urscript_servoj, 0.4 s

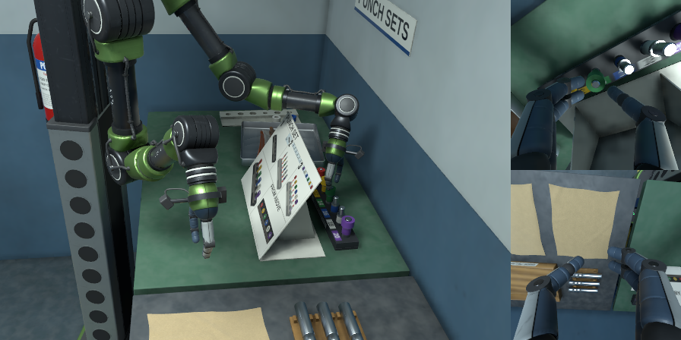R joints 44 -7 138 -15 -94 -162, 307 -479 1098, 0 0 -100, -37 93 0, 34, tips 0 -26 146, 12 25 147, -12 25 147. L joints -8 30 59 39 -96 82, 617 74 929, 0 0 -100, -31 -95 0, 33, tips 0 26 145, 12 -24 147, -12 -25 147. Torso joints 759. Base. Camera 453 -1310 1798, -5 85 -52, 100 8 4
servoj([0.7669, -0.1180, 2.4119, -0.2691, -1.6365, -2.8291]) # right
rq_move(186) # right
set_thumb([0.000, -0.026, 0.146]) # right
set_index([0.012, 0.025, 0.147]) # right
set_middle([-0.012, 0.025, 0.147]) # right
servoj([-0.1422, 0.5259, 1.0349, 0.6859, -1.6723, 1.4330]) # left
rq_move(188) # left
set_thumb([0.000, 0.026, 0.145]) # left
set_index([0.012, -0.024, 0.147]) # left
set_middle([-0.012, -0.025, 0.147]) # left
set_torso([0.759])
set_base([0.000, 0.000, 0.0000])

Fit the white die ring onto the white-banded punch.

set_middle([-0.012, 0.026, 0.147]) # right
servoj([-0.1427, 0.5225, 1.0704, 0.6885, -1.6977, 1.4550]) # left
set_index([0.012, -0.025, 0.147]) # left
set_middle([-0.012, -0.024, 0.147]) # left
